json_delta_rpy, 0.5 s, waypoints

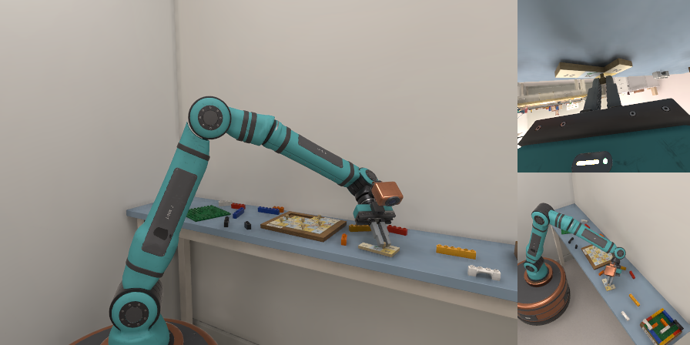R 352 -673 32, -68 -38 -63, 49 -87 0, 11. Camera -596 -708 373, 90 41 -15, 42 -91 0

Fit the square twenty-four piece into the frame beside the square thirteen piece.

{"arm": {"position": {"x": 0.3, "y": 1.3, "z": 24.8}, "grip": 0.00}}
